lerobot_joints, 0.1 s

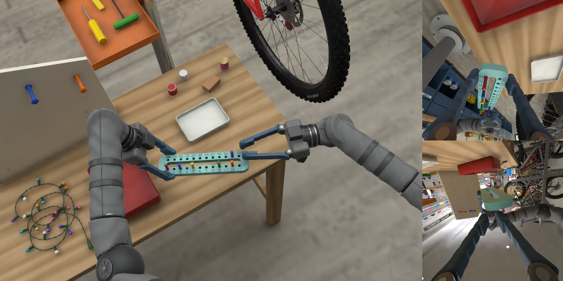R joints 42 15 -44 70 141 -62 113, 606 102 171, 7 100 0, -100 7 0, 16. L joints 72 38 -56 53 135 -125 133, 640 316 149, -11 -42 -90, 97 -25 0, 58. Camera 67 217 1245, 48 -3 -87, -25 -96 -11
{"right_j1.pos": 42.5, "right_j2.pos": 14.8, "right_j3.pos": -44.3, "right_j4.pos": 70.0, "right_j5.pos": 140.6, "right_j6.pos": -61.7, "right_j7.pos": 112.7, "right_grip.pos": 13, "left_j1.pos": 71.9, "left_j2.pos": 37.7, "left_j3.pos": -56.1, "left_j4.pos": 52.7, "left_j5.pos": 134.6, "left_j6.pos": -124.6, "left_j7.pos": 132.5, "left_grip.pos": 47}

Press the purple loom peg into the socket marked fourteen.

{"right_j1.pos": 43.6, "right_j2.pos": 11.6, "right_j3.pos": -45.2, "right_j4.pos": 67.9, "right_j5.pos": 138.6, "right_j6.pos": -59.7, "right_j7.pos": 112.1, "right_grip.pos": 13, "left_j1.pos": 71.9, "left_j2.pos": 37.7, "left_j3.pos": -56.1, "left_j4.pos": 52.7, "left_j5.pos": 134.8, "left_j6.pos": -124.7, "left_j7.pos": 132.5, "left_grip.pos": 40}
